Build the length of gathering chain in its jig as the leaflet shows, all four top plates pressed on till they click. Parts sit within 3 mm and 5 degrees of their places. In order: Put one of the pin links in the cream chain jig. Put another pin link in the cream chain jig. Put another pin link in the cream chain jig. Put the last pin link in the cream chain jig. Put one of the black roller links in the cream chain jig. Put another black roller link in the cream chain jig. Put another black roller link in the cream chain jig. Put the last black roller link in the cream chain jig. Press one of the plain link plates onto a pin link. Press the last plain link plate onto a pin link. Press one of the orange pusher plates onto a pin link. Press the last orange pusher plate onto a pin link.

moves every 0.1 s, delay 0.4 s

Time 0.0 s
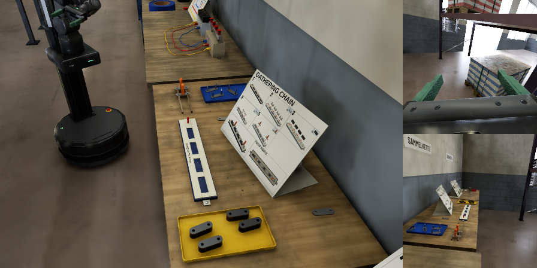C537 R321619644455509411413474541110e300542724

hold
B501499501
B503497502
B506494504
B508490507
B511487509
R499500499 B514484511
B517481513
B520478515
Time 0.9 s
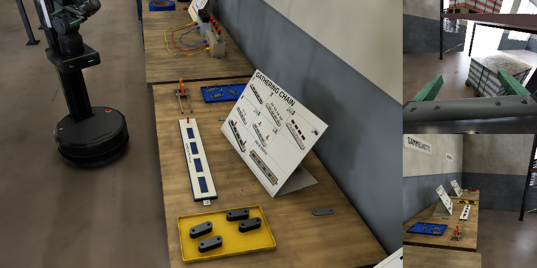C537 R322619641456509411412474540110e300542720

B523476517
B525473519
B527470521
B530467523
B532465525
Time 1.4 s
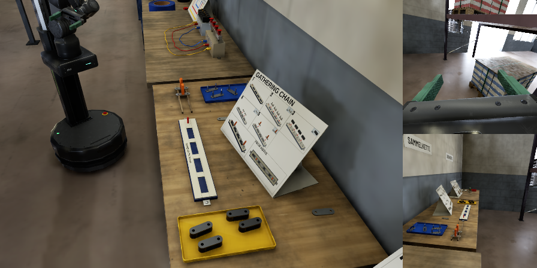C537 R325619628461509408410474536110e299542707

B534463526
B537461528
B539459530
B540457531
B542455532
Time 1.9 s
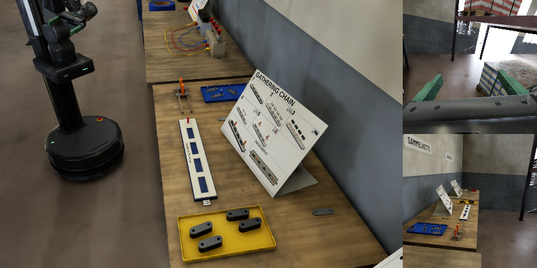C537 R333619608470509405407474527110e300542684

B544453533
B545451534
B547450535
B548449536
B549449537
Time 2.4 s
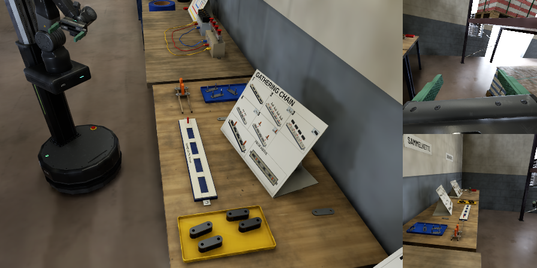C537 R346619582481509402405474516110e304542653

B549448538
B550447538
B551446538
B551446538
B551446538
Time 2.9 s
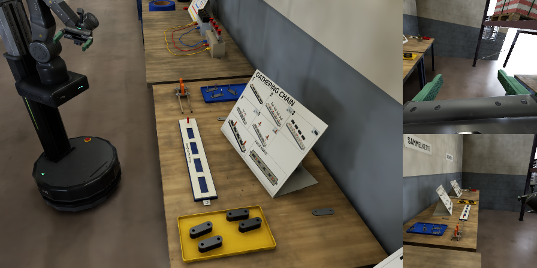C537 R365619554495510401403474502110e313542619

B551446539
B551447539
B550447538
B550447537
B549448537
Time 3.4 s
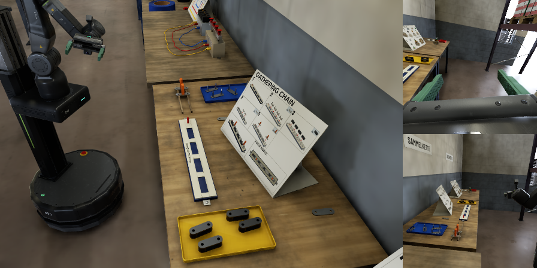C537 R389619528510510401404474488110e328542584

B548449537
B547450536
B546451535
B545453534
B543454532
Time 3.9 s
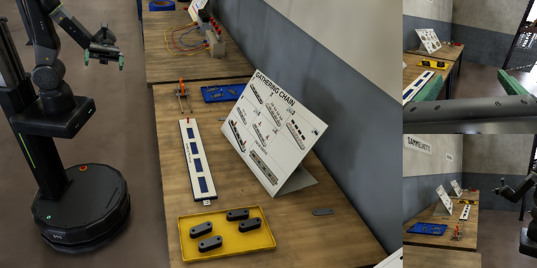C537 R416619506524510403407474474110e348542553

B541456531
B539458530
B538460529
B536461527
B533464525
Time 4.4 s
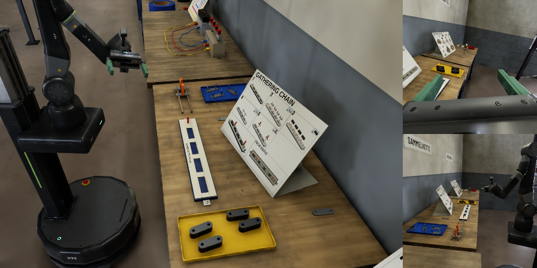C537 R443619490536510407411474462110e369542528

B530466524
B528469522
B526472520
B524474518
B521477516
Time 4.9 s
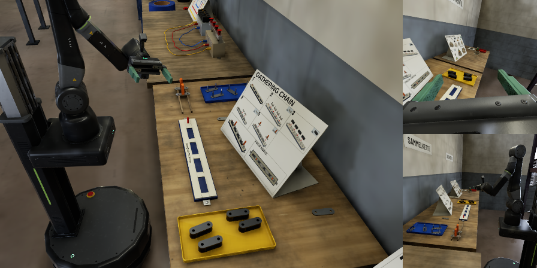C537 R465619479546510412415474453110e388542510

B518480514
B516483512
B513486510
B510489508
B507492505
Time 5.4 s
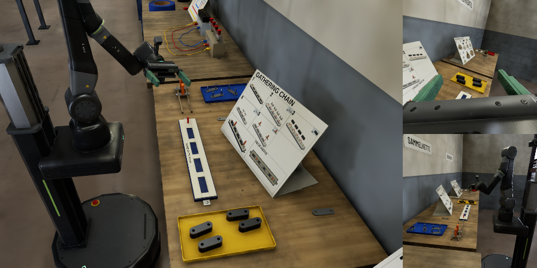C537 R480619474552510415419474448110e401542499

B504495503
hold
hold
hold
hold
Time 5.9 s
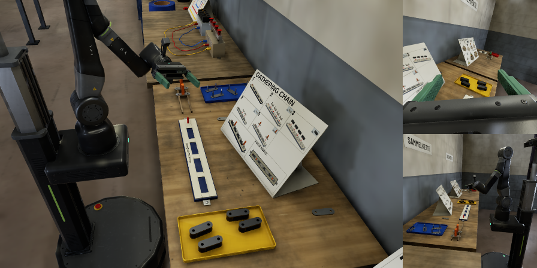C537 R487619472554510416420474446110e407542495

hold
R500502500
R500507500e500507500
R500514500e499516499
R500520499e500521500
R500525500e504521502
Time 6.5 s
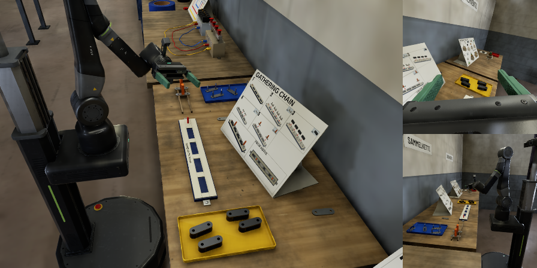C537 R486619472554510416420474446110e407542495

R500525500e504521502
R500523500e502521501
R499520499e500521500
R500519500e499520499
R500520500e500520500
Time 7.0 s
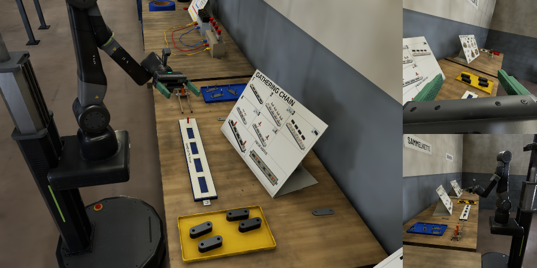C537 R487631472554509416420474446110e408552496

R500519500e499520499
R500519500e499520499
R500520500e500520500
R500519500e498520499
R499514500e493520496
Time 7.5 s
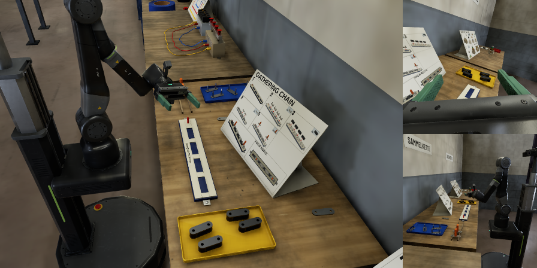C537 R486642472554509416420474446110e408564496

R499506499e494512497
R500501499
hold
hold
hold
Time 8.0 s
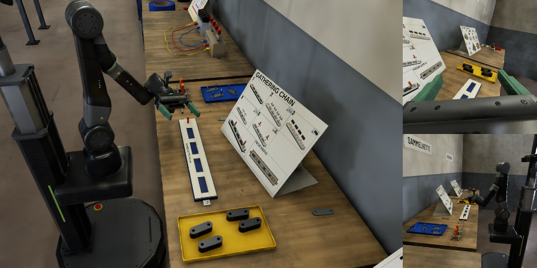C537 R486650472554509416420474446110e406574495

R502501505502501499462
R504502510505502498500
R508504517508503497500
R510505523511503496500
R512505529514504495500
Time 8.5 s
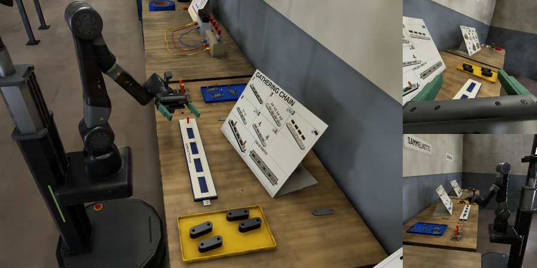C537 R487651473553510416420476446110e407573495

R514506532516505494500
R515507533517506494500
R514506532517506494500
R514506532516505494500
R514506532516505495500
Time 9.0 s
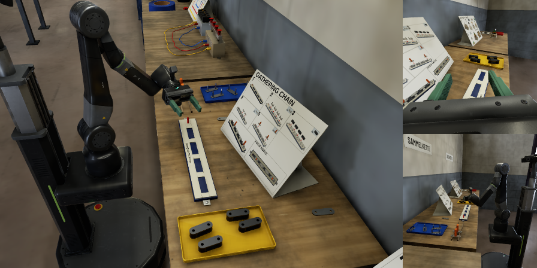C537 R493653486549525416414495449072e411574501

R514506532517506495500
R514506532517506494500
R514506532516506494500
R514506531516506495500
R514506531517506495500
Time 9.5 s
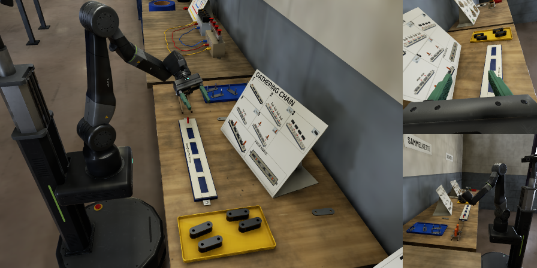C537 R501657505543546422410519461072e416576507

R514505531517506495500
R514505531517506495500
R514506531517507495500
R513506530516507495500
R513505530516507496500
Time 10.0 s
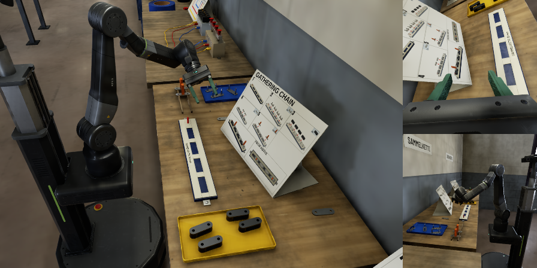C537 R509660523540564435409537481072e421579514

R513505530517507496500
R514506530517507496500
R513506530517507496500
R513505530517507497500
R513505530517506497500
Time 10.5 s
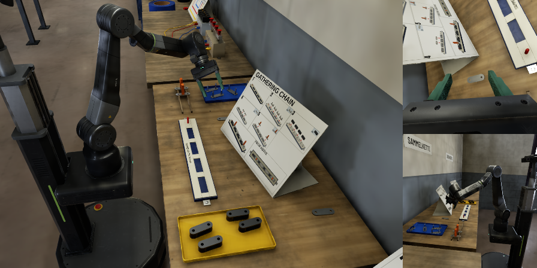C537 R517664540538579452412547507072e426581519

R513505530517507497500
R513505530517507498500
R513505530517507498500
R513505530517507498500
R513506530517507498500
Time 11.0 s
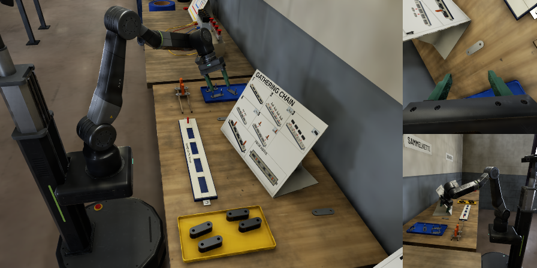C537 R524667558538589473418546534072e431584523

R513506530517507499500
R512506530517507500500
R513506530517507500500
R513507529517508500500
R512509529517508500500
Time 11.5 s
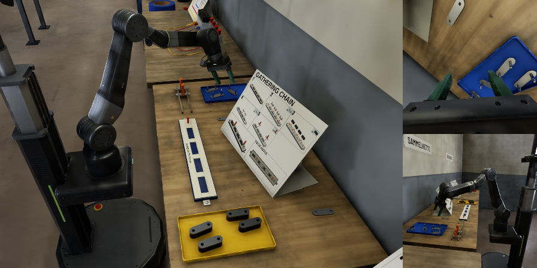C537 R532671575539592497426533558072e437588528

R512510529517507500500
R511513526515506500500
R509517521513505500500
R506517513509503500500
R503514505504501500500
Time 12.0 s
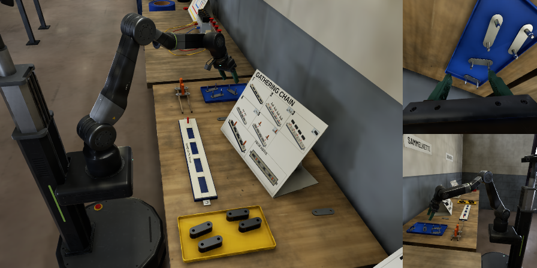C537 R539676592539590520436511576072e443593533

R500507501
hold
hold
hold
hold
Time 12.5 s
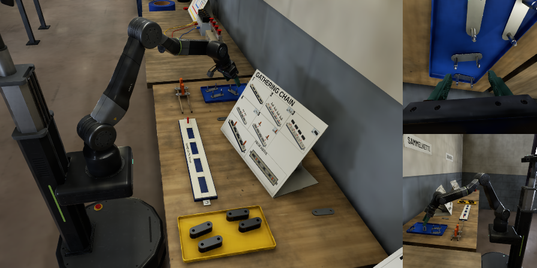C537 R543684599540586530440500580072e446597536

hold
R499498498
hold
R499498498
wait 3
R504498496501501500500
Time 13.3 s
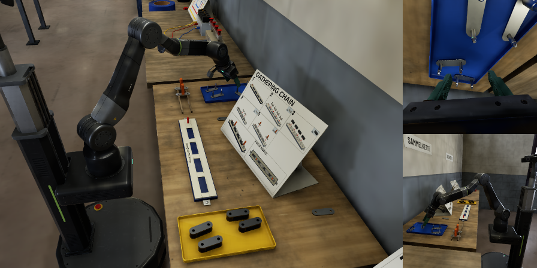C537 R542683599540586530440500580072e446597536

R510497492
R517497487500502500500
R520499484500502500500
R516504487501502499500
R510510492
R504513496
R501513498
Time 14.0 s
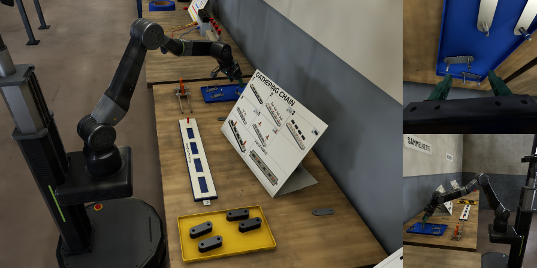C537 R549683594541586529442500581072e450599534

R499512499
R499510498
R499505499
R499501499
hold
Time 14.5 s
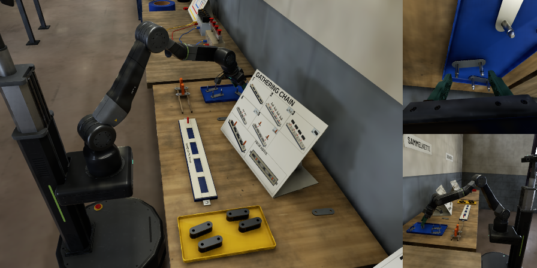C537 R552690592542586530443500582072e453601535

R499499499500500500460
R499499499500500500460
R499499499500500500460
hold
R500498499500500500460
R500498499500500500490
R499499499500500500490
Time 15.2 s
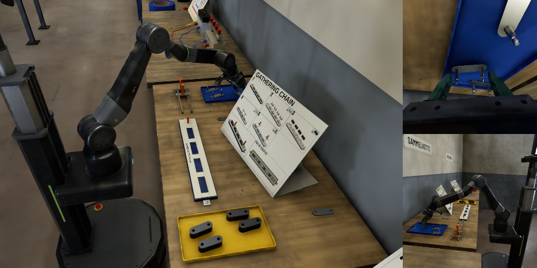C537 R552692592542586530443500582072e453602535

R499499499500500500490
hold
hold
hold
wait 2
R499491499
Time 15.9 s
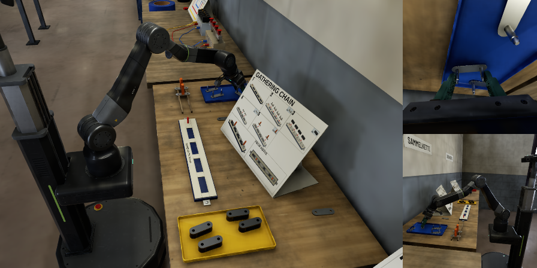C537 R552692592542586529443500582057e454602535

R498483498
R494475492500501500500
R489472483500503500500
R480476471500504500500
R473483462500505500500
R470487457500506500500
R470490456500506500500
R469492456500506500500
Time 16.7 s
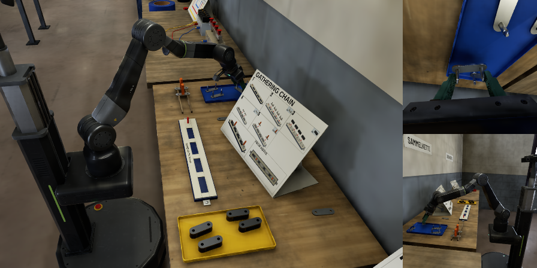C537 R549681587543586528445500584057e446594529

R469493456500507500500
R469494457500507501500
R469496457500506501500
R469497456500506500500
R469498456499506500500
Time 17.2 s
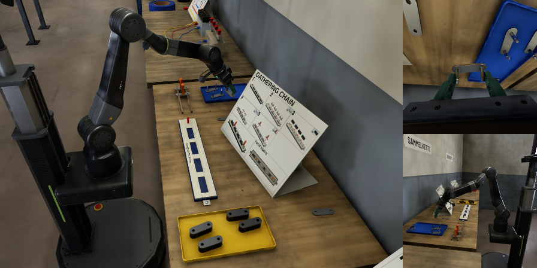C537 R532675564546586524455500589057e430581514

R469499456499506500500
R469501456500506500500
R470502457500507500500
R470503457499507501500
R470504457499506501500
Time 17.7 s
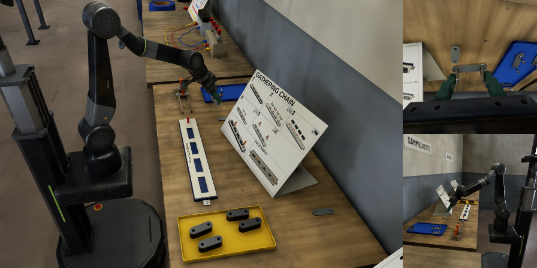C537 R516674540548586518465500594057e413574499

R470506458500506500500
R474509463500506500500
R479511470499504500500
R487513481499502500500
R494512491500502500500
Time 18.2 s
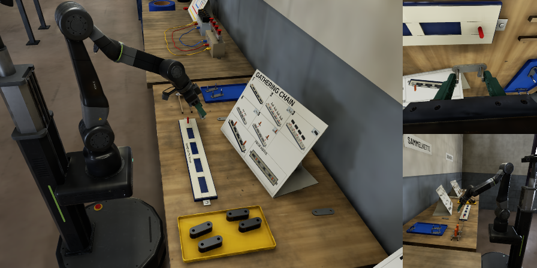C537 R499676516550586512477500597057e395573488

R498508497
hold
hold
hold
hold
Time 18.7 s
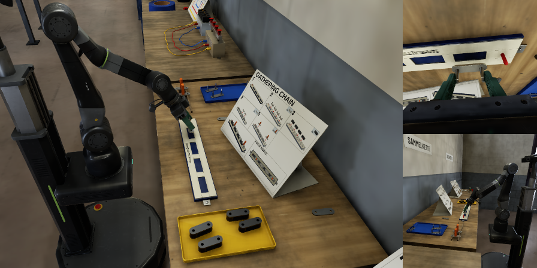C537 R491682504551586509483500599057e392573487

hold
R501500501
hold
R501500501
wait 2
R498508502502500503500
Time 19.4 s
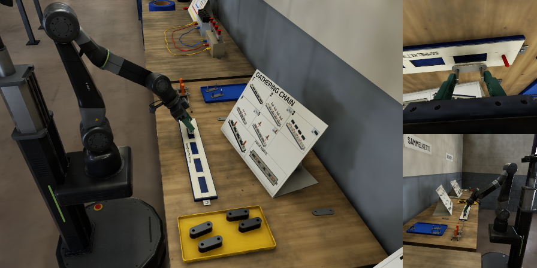C537 R491683505551586509483500599057e392573487

R497515503504500505500
R498514502503500505500
R499509500502500503500
R501505499501500502500
R503502498
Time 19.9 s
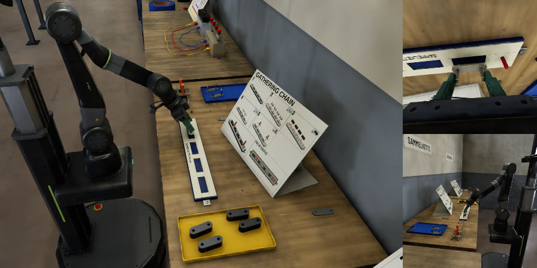C537 R490686505547587512483496598057e395573489

R502501498499500498500
R501501498497500495500
R499501499496500494500
R499502500496500495500
R499502501
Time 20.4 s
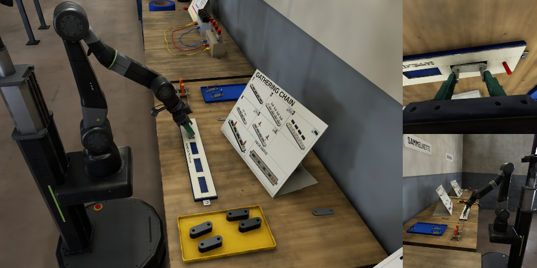C537 R491689505545588513483495598057e399573490

hold
R500500500500500499500
hold
hold
R500500500500500500514
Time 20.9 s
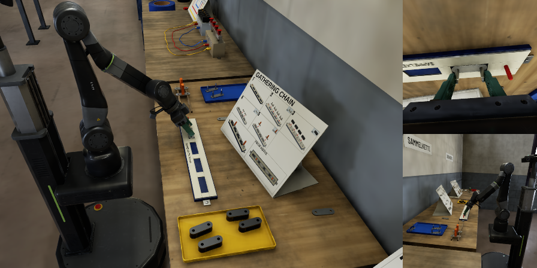C537 R491690505551586509483500599057e399573490

R500500500500500500512
hold
hold
hold
hold
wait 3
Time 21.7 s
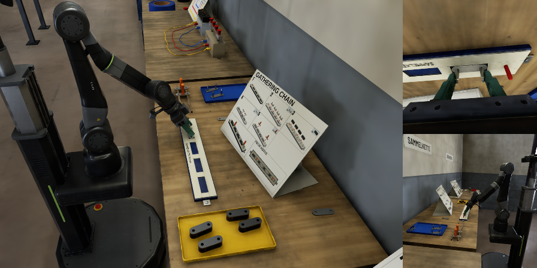C537 R491690505552585509483500599057e399573490

hold
R500493500
R500485501
R503477505
R509473511500500500503
R518478524
R526486536
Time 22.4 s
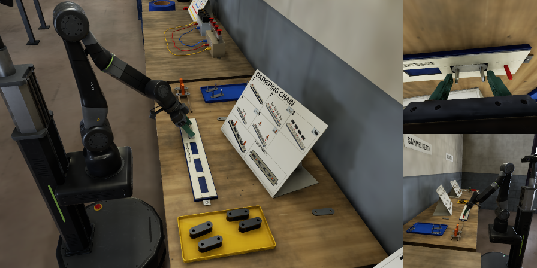C537 R491688505552585509483500599069e396573489

R530493541
R530495542500501500500
R530496542
R530497542501501500500
R530497541
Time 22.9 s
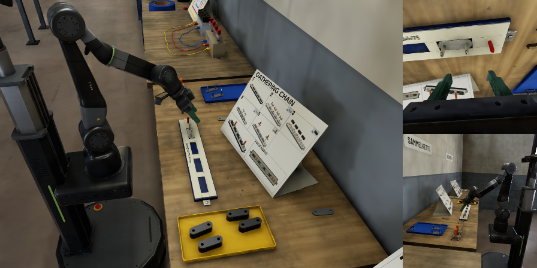C537 R500677518552585508483501599072e401573492

R530497541500501499500
R529498541
R529498542
R530498541501501500500
R530499541
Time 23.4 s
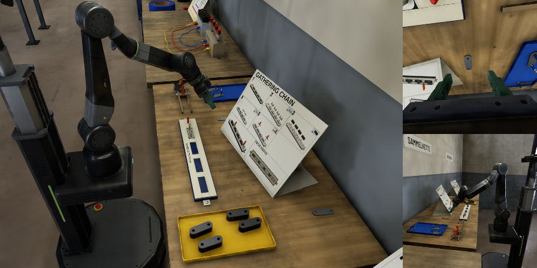C537 R516675541551585507485500599072e418576505

R529499541
R529499541500501499500
R529500541
R529501541501501499500
R529500540
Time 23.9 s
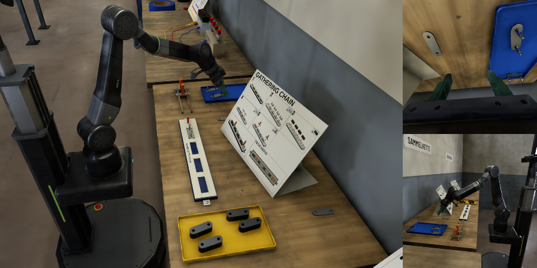C537 R533675564551586506487501599072e433585521

R529500540
R529501540500501499500
R529503539
R525506535
R520508528
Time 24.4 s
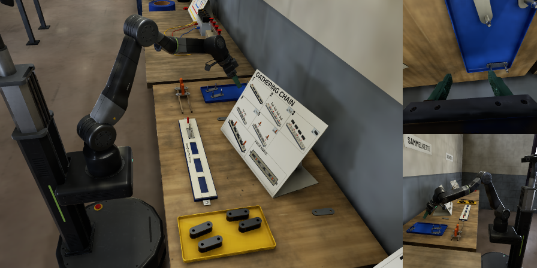C537 R550675588552585506489500599072e448599538

R512510517501501499500
R506510507
R502505501
hold
hold
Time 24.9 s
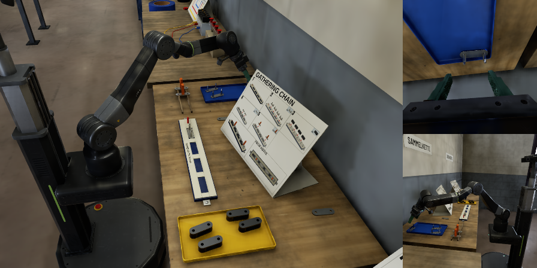C537 R564679607552585505490501599072e459618551

R499499499
hold
hold
R498498498
hold
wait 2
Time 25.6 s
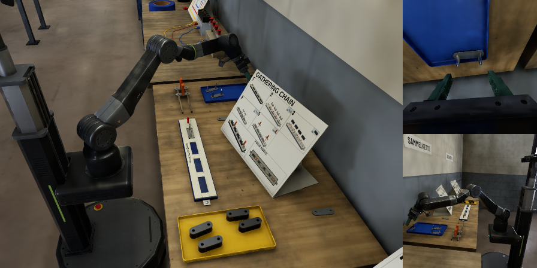C537 R565682608553585505491500600072e459619552

R500505499500499500500
R501512499
R501516499500499500500
R499516499
R499513499
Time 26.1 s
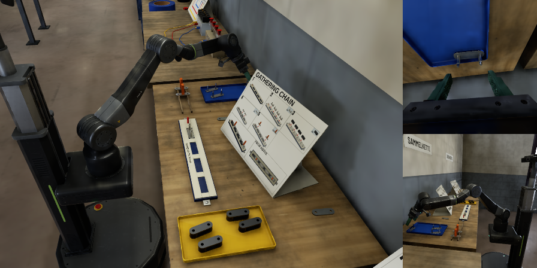C537 R564682608553585505490500600072e459619552

R499511499
R499506499
hold
hold
R499498499500500500460
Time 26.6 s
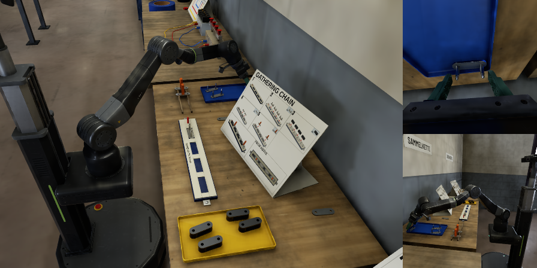C537 R565691608553585505489500599072e460621553

R499499499500500500460
R499499499500500500460
R500499499500500500460
R500499499500500500490
R499499499500500500490
R499499499500500500490
